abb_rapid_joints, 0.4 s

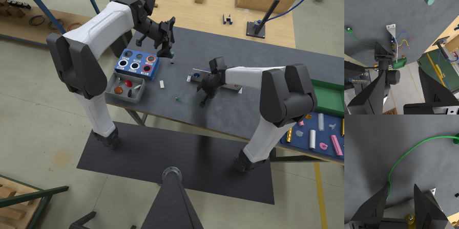R joints 24 26 111 22 88 48, 418 -101 22, 32 17 -93, 37 88 29, 57. L joints 14 23 74 51 46 -67, 501 94 238, 20 -77 -60, 96 4 27, 75. Camera 9 9 680, 36 6 -93, 16 -99 0
T_ROB_R: MoveAbsJ [23.7,26.1,110.9,21.7,88.3,48.5], vmax, fine, tool0;
T_ROB_R: g_MoveTo 56.7;
T_ROB_L: MoveAbsJ [14.4,22.6,73.9,50.8,45.6,-67.3], vmax, fine, tool0;
T_ROB_L: g_MoveTo 75.0;

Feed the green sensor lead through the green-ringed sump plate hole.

T_ROB_R: MoveAbsJ [26.8,33.3,96.1,41.8,96.6,49.3], vmax, fine, tool0;
